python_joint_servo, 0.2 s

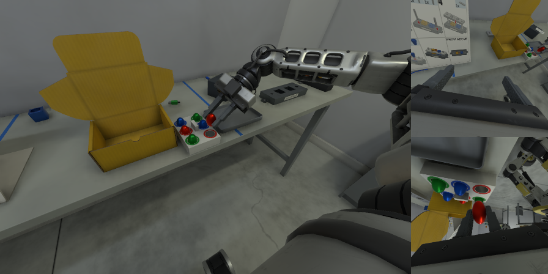R joints 107 72 -108 101 -38 67 83, 419 -222 87, -1 77 -64, -92 -26 -29, 28. L joints -26 62 85 138 -68 91 7, 284 336 218, 72 -38 -58, -45 -89 2, 110. Torso joints 256. Base. Head -28 42. Camera 114 -39 336, 66 -35 -67, -47 -88 0
right.servo_j([1.867, 1.252, -1.892, 1.761, -0.659, 1.174, 1.457])
right.gripper.move(0.028)
left.servo_j([-0.452, 1.075, 1.487, 2.412, -1.193, 1.584, 0.115])
left.gripper.move(0.110)
torso.move(0.256)
base.move(0.000, 0.000, 0.000)
head.move(-0.489, 0.732)

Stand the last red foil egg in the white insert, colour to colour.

right.servo_j([1.889, 1.248, -1.928, 1.763, -0.653, 1.161, 1.809])
right.gripper.move(0.026)
